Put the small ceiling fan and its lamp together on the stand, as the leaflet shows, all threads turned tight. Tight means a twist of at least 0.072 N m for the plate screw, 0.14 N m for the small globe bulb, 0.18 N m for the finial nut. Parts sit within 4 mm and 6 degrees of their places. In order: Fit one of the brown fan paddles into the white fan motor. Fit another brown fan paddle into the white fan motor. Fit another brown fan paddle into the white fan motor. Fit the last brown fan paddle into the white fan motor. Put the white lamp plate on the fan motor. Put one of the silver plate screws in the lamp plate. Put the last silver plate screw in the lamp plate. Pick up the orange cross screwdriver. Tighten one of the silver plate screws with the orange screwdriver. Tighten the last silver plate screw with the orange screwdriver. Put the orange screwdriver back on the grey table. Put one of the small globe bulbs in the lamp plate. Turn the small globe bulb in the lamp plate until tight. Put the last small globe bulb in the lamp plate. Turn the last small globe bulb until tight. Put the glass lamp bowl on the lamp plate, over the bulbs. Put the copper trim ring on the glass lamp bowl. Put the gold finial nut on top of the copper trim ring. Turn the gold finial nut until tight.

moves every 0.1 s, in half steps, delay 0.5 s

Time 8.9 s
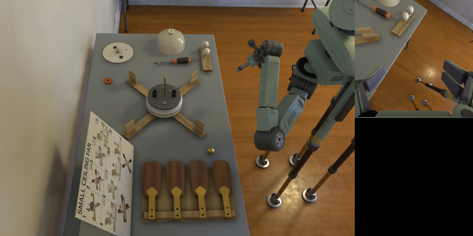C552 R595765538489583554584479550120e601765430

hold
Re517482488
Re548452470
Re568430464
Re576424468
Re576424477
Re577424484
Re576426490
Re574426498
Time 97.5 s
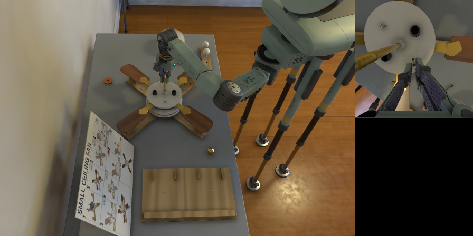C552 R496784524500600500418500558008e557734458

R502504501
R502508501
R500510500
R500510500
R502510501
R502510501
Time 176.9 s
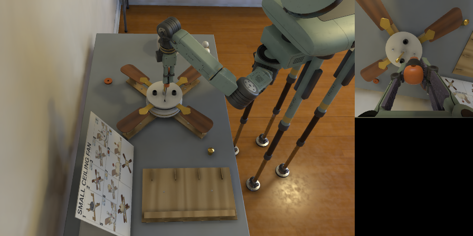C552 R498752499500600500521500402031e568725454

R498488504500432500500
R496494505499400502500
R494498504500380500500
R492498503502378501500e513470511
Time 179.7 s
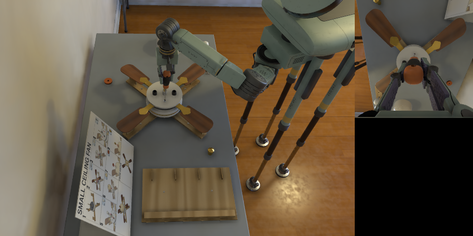C552 R497751496500600500402500480031e574717456

R494504499501584498500
R494504499500604500500
R493504501501614498500
R493504501501614498500e485520499
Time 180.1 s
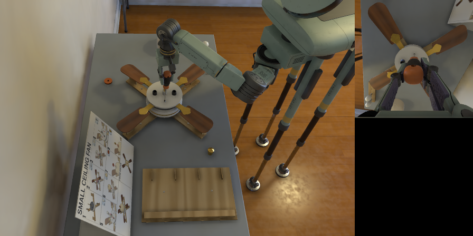C552 R498752496500600500404500473031e573718455

R495504502501614498500
R494504504501614498500e492506503
R496504505501614498500e496500503
R497504505501614498500e498496504
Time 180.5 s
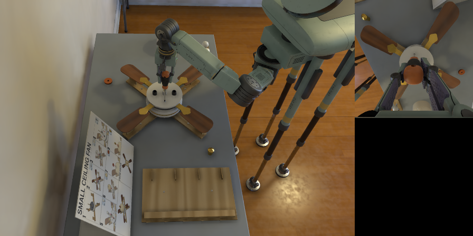C552 R496752496500600500404500528031e570723454

R499504506501614498500e497502501
R499504506501612498500e493508501
R501504507501614498500e497502501
R501504507501616498500e497502501
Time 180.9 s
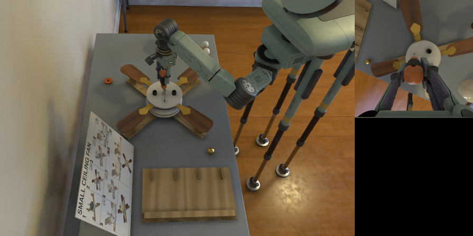C552 R495752497500600500456500590031e566726455

R504504506501616498500e503498499
R505504504501612498500
R507504503501612498500e504502497
R507504503501610498500e504504497
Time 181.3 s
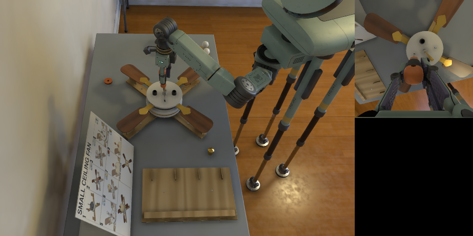C552 R495752498500600500536500593031e566726455

R506504501501596498500e506500496
R504504500501580498500e505496498
R504504500501562498500
R504504500501552498500
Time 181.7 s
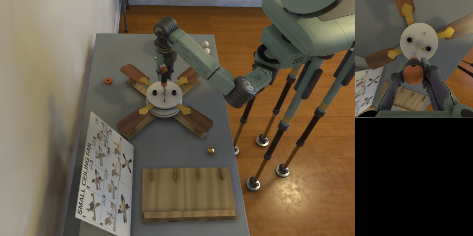C552 R495752500500600500593500536031e565726455

R503504499501548498500e499506497
R503504499501548498500e509490500
R503504499501548498500
R503504499500548500500
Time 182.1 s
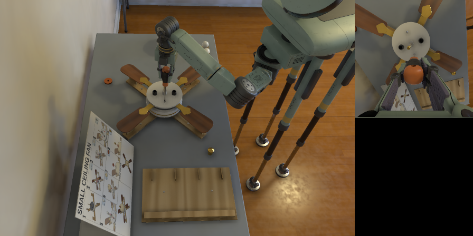C552 R496752500500600500595500468031e567725455

R504504497501550498500
R502504496501548498500e506498496
R502504496501548498500e513484500
R501504498500548500500
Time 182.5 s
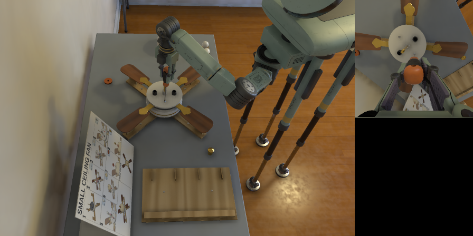C552 R497752500500600500577500436031e567725455

R501504498500548500500
R501504498501544498500
R501504498500530500500
hold
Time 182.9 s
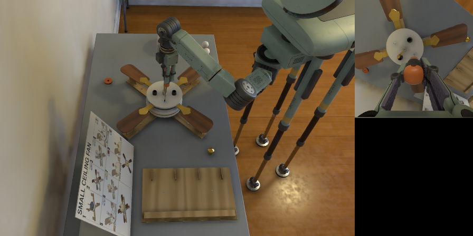C552 R498752499500600500550500413031e567726454

hold
hold
R500496500503486499500
R499488502503466499500
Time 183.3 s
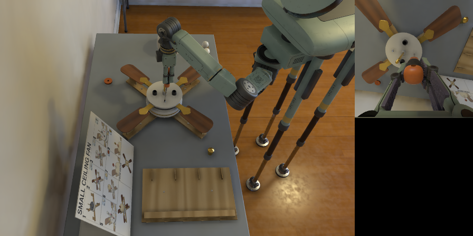C552 R498752499500600500519500402031e567727454

R498488504500430500500
R495494506500400500500
R494498504500384500500e520454514
R492500503500382500500
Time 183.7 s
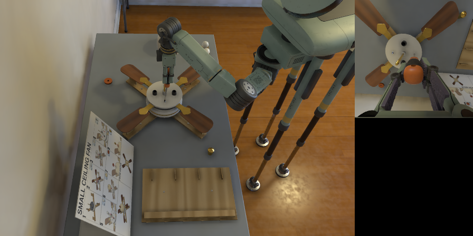C552 R498752499500600500513500401031e567727454

R493498501500380500500e506480510
R493500501500384500500e499494506
R492508498500400500500e494508499
R495512497500420500500e497506496
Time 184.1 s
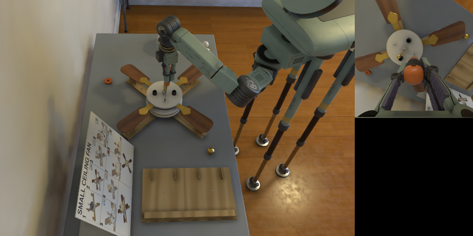C552 R498750500500600500557500418031e569722455

R496510498500456500500e499502497
R500504500500484500500e503498499
hold
hold
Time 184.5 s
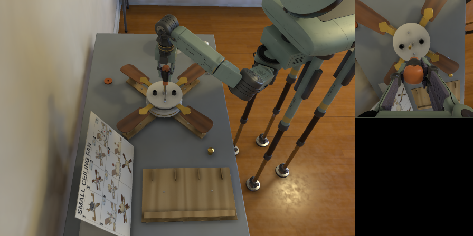C552 R496750500500600500600500490031e571717458

R502502501500522500500
R504504502500542500500
R504504502500550500500
R502504501501552498500
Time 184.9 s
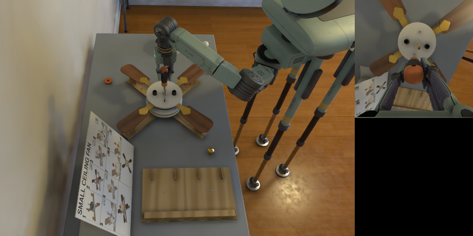C552 R495752500500600500596500527031e570717457

R502504501501554498500
R504504502501554498500
R504504500500554500500
R504504500500552500500
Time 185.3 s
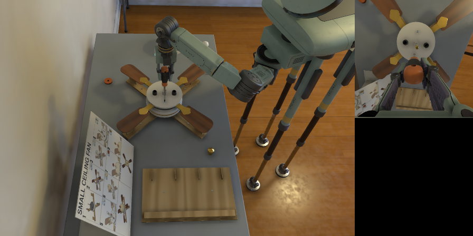C552 R496752500499600500599501513031e570719457

R503504499501554498500
R503504499501552498500
R504504500500552500500e500510496
R505504498500552500500e511494496
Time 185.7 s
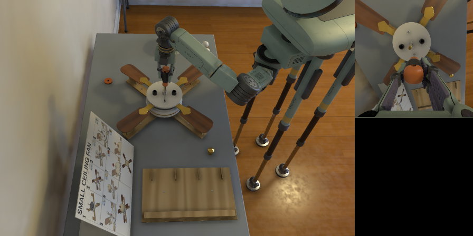C552 R496752500500600500597500475031e568723456

R504504497501554498500
R502504496501552498500
R503504499501540498500
R503504499501528498500e501504498
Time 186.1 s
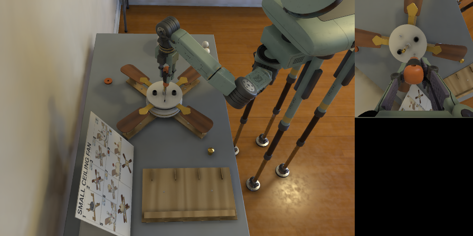C552 R497752500500600500581500441031e566726455

R500500500500498500500e500500500
hold
hold
hold
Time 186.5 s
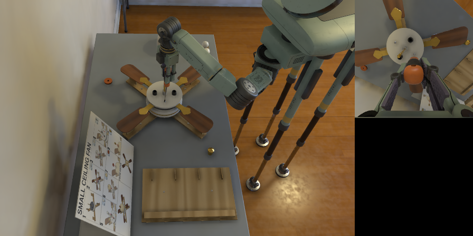C552 R498752499500600500551500414031e567727454

hold
R500502500
R500504500
R498504499
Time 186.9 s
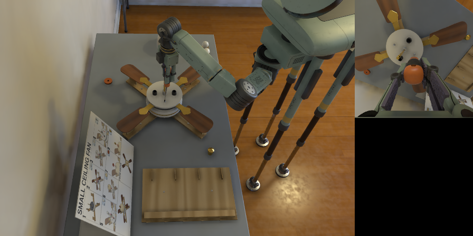C552 R498752499500600500550500414031e567727454

R495504497
R491504496
R487504494
R486504493
R486506491
hold
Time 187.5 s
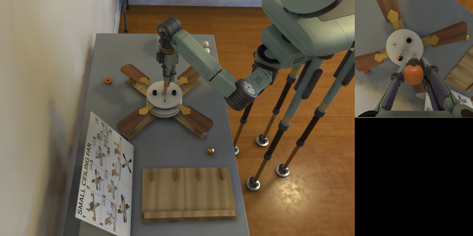C552 R498752499500600500550500414031e567727454

R495506497
hold
hold
R498502499
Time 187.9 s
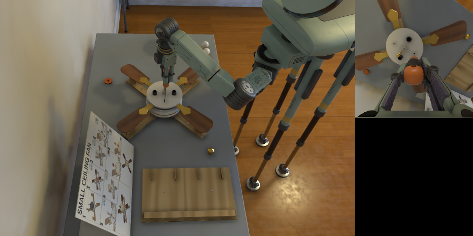C552 R496752499501600500550500414031e566727455

R497496501499496502500
R496486500499482502500
R493476501499466502500
R488470503499444502500
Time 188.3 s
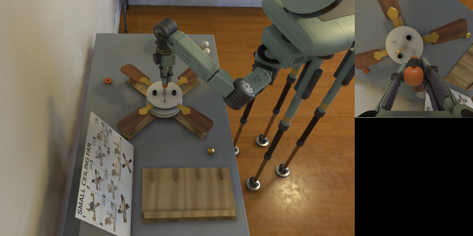C552 R495752498501600500550500414031e565727455

R484472506500424500500
R482478509500408500500
R483484512502398501500
R484490515499396502500
R485494517499396502500e495478520
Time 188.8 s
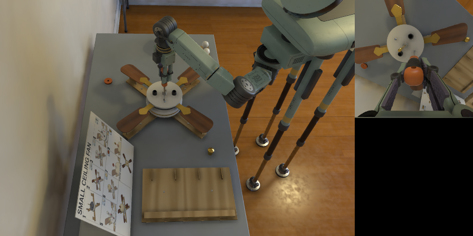C552 R494749498500600500561500421031e565725456

R487496523500396500500e489488517
R489498523502396501500e484498515
R491498527502398501500e487498514
R495498529500396500500e485500513
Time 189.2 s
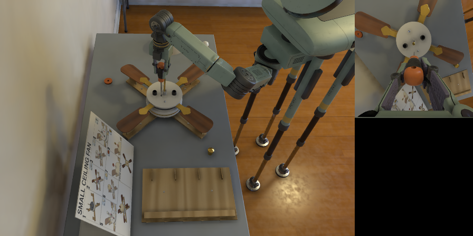C552 R491744500500600500596500472031e565718461

R499498530500396500500e488496512
R500500531500396500500e489498510
R502500532500396500500e493498510
R506500534500394500500e487504509
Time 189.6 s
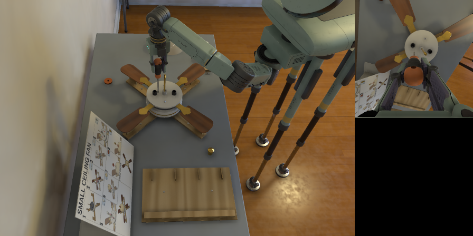C552 R488744505500600500584500554031e562714466

R509502531500398500500e493504505
R511502528502398501500e495504502
R512502526502396501500e499498502
R514504527500396500500e499498502
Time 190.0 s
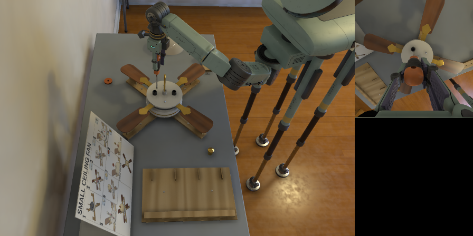C552 R487743511500600500523500597031e560714468

R516506523501394498500e498504499
R517506519501396498500e502502496
R516508512500404500500e501506494
R515510510500410500500e504504491
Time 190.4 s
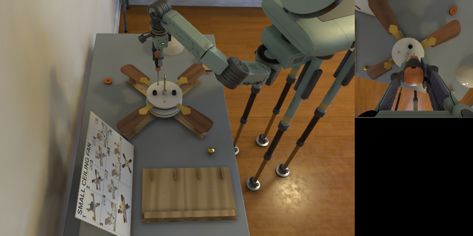C552 R489744517500600500459500591031e559714469

R513512506500428500500e510498494
R510512503500452500500
R505510503500474500500
R502506501500488500500
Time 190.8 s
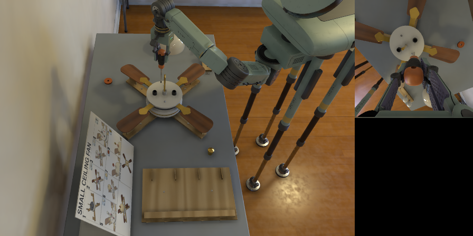C552 R493745522500600500404500529031e559714468

R500504500
hold
hold
hold
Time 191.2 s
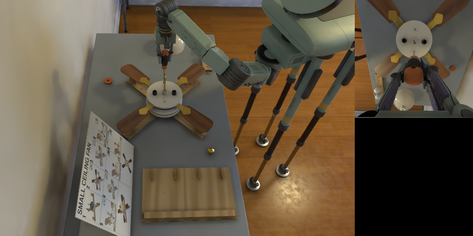C552 R495747523500600500401500486031e560714467

R499502502
R499506502
R499510502
R500508500501502498500
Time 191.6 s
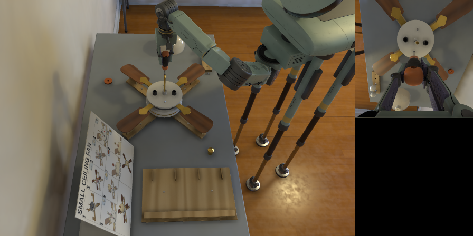C552 R495748524500600500402500481031e561714467

R502504501501514498500
R502502501500528500500
R502500501500542500500
R503500499500556500500
R503500499500572500500
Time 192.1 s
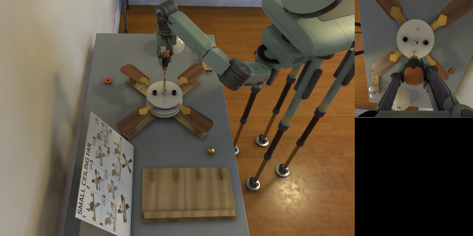C552 R495750524500600500402500481031e561714467

R503500499500584500500
R501500498501598498500e477540493
R502502496501608498500
R500502496501610498500e491520496
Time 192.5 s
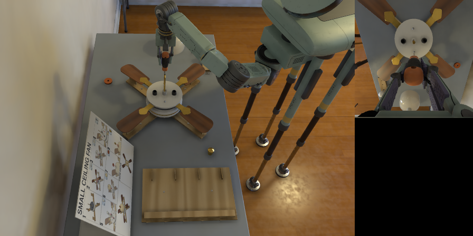C552 R495750524500600500400500505031e560716466

R502502496500612500500
R500500496500610500500e504500497
R500500496500614500500e505496498
R497500496501612498500e507492499
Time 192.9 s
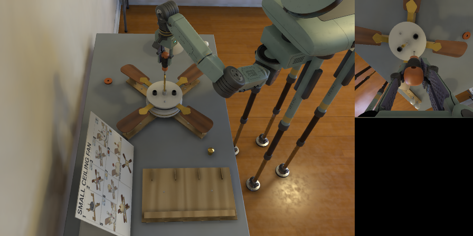C552 R496750523500600500423500564031e556722465

R499500497500614500500e500500500
R496500498500610500500e500500500
R496500498500610500500e497504501
R496500498500610500500e499498502
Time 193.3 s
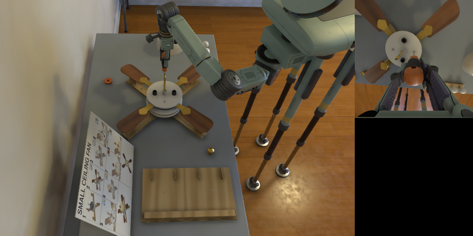C552 R496751523500600500493500600031e554726464

R497500501500612500500e497502501
R497500501500612500500e499498502
R497500501500614500500e496502503
R497500501500614500500e499498502
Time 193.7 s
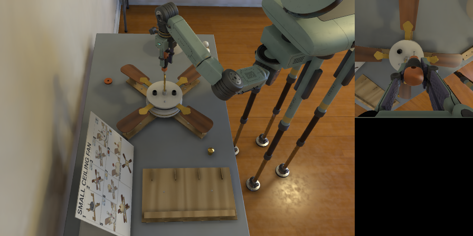C552 R495751522500600500568500573031e555725464

R496500503500610500500e496500503
R496500503500610500500e498496504
R498500504500614500500
R500500504500610500500e499500502
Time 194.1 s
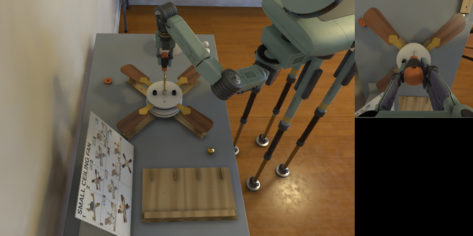C552 R495751522500600500600500500031e555725464

R500500504500608500500e499500502
R501500503500594500500e502496501
R499500502500574500500e504492500
R500500500500540500500
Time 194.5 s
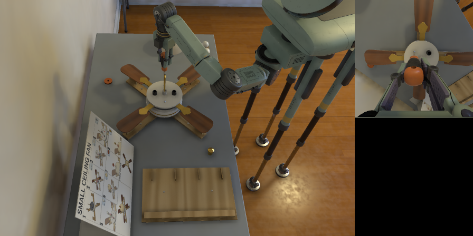C552 R494751523500600500568500427031e554725465

R500500500500514500500
hold
hold
R500494500499488502500
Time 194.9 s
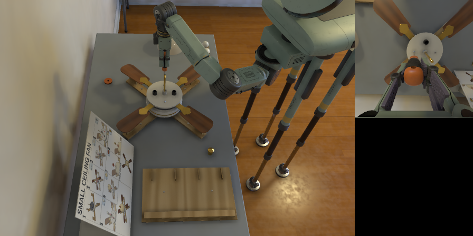C552 R494751523500600500502500400031e553726465

R500488500500468500500
R501490498500430500500
R500496496500398500500
R500500496500384500500e531458504
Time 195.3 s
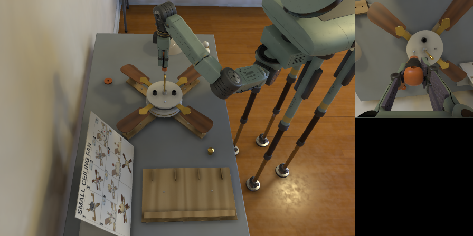C552 R494751523500600500490500400031e554725465

R502500496500380500500e519476502
R502498496500376500500e512488499
R502498496500378500500e504500495
R504500497500378500500e504498497
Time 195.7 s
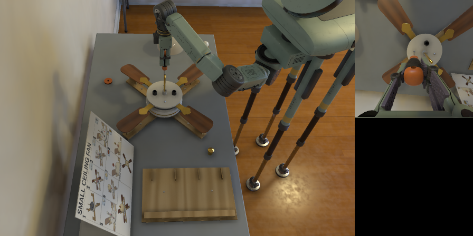C552 R494749523500600500526500404031e555722466

R504500500500378500500e505498498
R504500500500378500500e501502498
R504498500500376500500e503500499
R504500500500378500500e503498499
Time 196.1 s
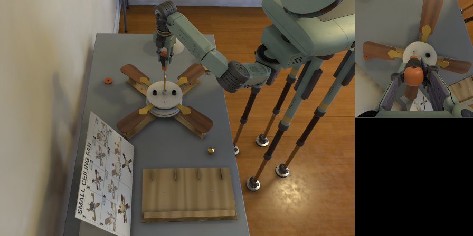C552 R494749522500600500591500459031e559716466

R504500502500380500500e503498499
R503500504500378500500e502496501
R503498504500380500500e500500500
R503498504500376500500e496506500
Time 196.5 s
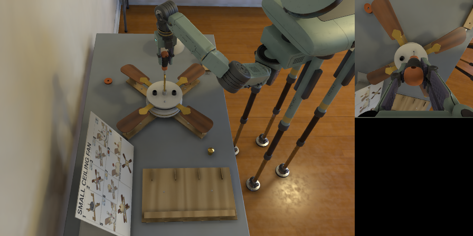C552 R495749522500600500589500546031e560716466

R500500504500376500500e496504500
R500500504500376500500e496500503
R498500504500378500500e496500503
R498500504500378500500e498498504
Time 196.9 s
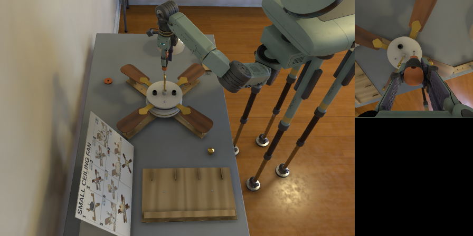C552 R496749522500600500522500598031e561716466

R496502503500380500500e495502502
R498506504500398500500
R499512502500420500500e501500498
R499508502500456500500e497508496
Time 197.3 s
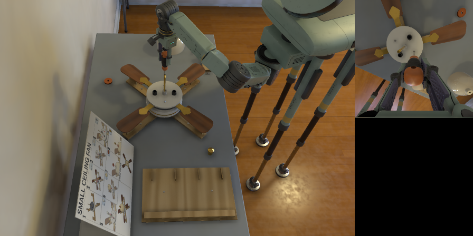C552 R496749523500600500438500578031e560716466

R498502499500484500500
R498502499
hold
R500502500500506500500
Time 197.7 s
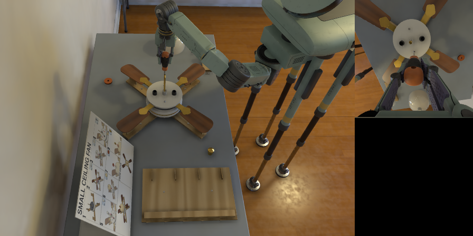C552 R496750524500600500400500509031e560716466

R500504500500530500500
R503504499500560500500
R504504497500588500500
R502504496501608498500
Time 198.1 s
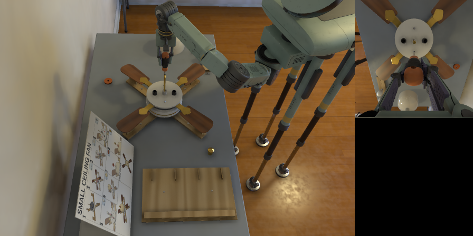C552 R495751524500600500400500496031e559716466

R502504496501618498500
R502504496501618498500e490526493
R502504496500620500500e495516496
R500504496501620498500e502504496
